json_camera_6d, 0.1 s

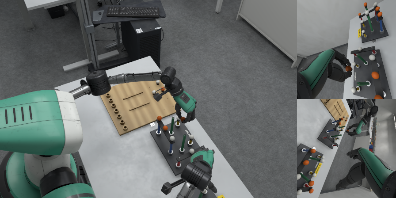R 200 248 936, 53 56 63, -15 -68 72, 96, tips 15 -12 123, 21 106 124, 4 106 125, -13 107 122, -28 104 102. L 154 85 1245, -1 63 78, -80 -47 37, 13, tips 15 -31 125, 24 -59 126, 7 -59 125, -10 -43 56, -22 -41 51. Base. Camera 1211, 1 -63 -78
{"right": {"position": [0.200, 0.248, 0.936], "rotation": [-0.834, 0.476, 0.278, -0.146, -0.677, 0.721], "gripper": 0.096, "thumb": [0.015, -0.012, 0.123], "index": [0.021, 0.106, 0.124], "middle": [0.004, 0.106, 0.125], "ring": [-0.013, 0.107, 0.122], "little": [-0.028, 0.104, 0.102]}, "left": {"position": [0.154, 0.085, 1.245], "rotation": [-0.596, 0.623, -0.508, -0.803, -0.467, 0.370], "gripper": 0.013, "thumb": [0.015, -0.031, 0.125], "index": [0.024, -0.059, 0.126], "middle": [0.007, -0.059, 0.125], "ring": [-0.010, -0.043, 0.056], "little": [-0.022, -0.041, 0.051]}, "base": [0.000, 0.000, 0.000]}

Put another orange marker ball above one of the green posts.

{"right": {"position": [0.200, 0.248, 0.936], "rotation": [-0.834, 0.476, 0.278, -0.146, -0.678, 0.721], "gripper": 0.096, "thumb": [0.015, -0.012, 0.123], "index": [0.021, 0.106, 0.124], "middle": [0.004, 0.106, 0.125], "ring": [-0.013, 0.107, 0.122], "little": [-0.028, 0.104, 0.102]}, "left": {"position": [0.158, 0.108, 1.201], "rotation": [-0.663, 0.578, -0.475, -0.748, -0.514, 0.419], "gripper": 0.000, "thumb": [0.017, -0.043, 0.121], "index": [0.022, -0.051, 0.124], "middle": [0.006, -0.055, 0.123], "ring": [-0.010, -0.043, 0.056], "little": [-0.021, -0.041, 0.052]}, "base": [0.000, 0.000, 0.000]}
